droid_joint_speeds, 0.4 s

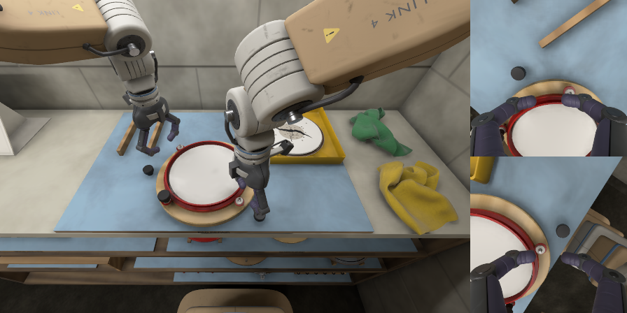R joints 132 -11 -124 101 -42 30 -2, 334 -27 88, 0 0 -100, -91 -42 0, 34, tips 0 -26 130, 0 25 131. L joints 114 9 -121 67 -73 29 -65, 492 195 86, 1 0 -100, 86 -52 1, 34, tips 0 26 130, 0 -25 130. Torso joints 418. Base. Head 0 49. Camera 108 1 484, 66 0 -75, 0 -100 0

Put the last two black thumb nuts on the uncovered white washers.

[0.07, 0.08, -0.06, 0.20, 0.10, -0.07, -2.03, 0.73, 0.000, 0.000, 0.000, 0.000, 0.000, 0.000, 0.11, 0.44, 0.04, 0.66, 0.05, -0.20, 0.68, 0.73, 0.000, 0.000, 0.000, 0.000, 0.000, 0.000, 0.000, 0.000, 0.000, 0.000, 0.00, 0.00]
